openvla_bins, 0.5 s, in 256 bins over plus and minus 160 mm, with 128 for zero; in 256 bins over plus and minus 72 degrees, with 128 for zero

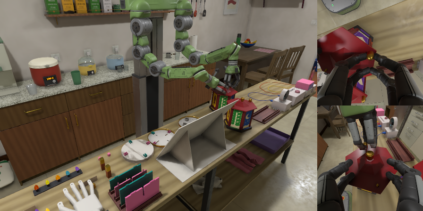R 426 -120 1384, 72 32 62, 50 40 -77, 80, tips 18 -48 147, 18 48 147, -18 48 147, -18 -48 147. L 519 -137 1434, 6 95 30, 94 -15 30, 11, tips 19 13 146, 18 -13 146, -18 -5 143, -18 5 143. Base. Camera 709, 0 -89 -46

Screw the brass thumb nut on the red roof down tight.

128 128 128 128 128 128 162 128 128 128 128 128 128 128 128 128 128 128 128 115 126 131 128 224 176 1 128 130 129 129 125 130 128 125 130 128 131 130 128 128 128
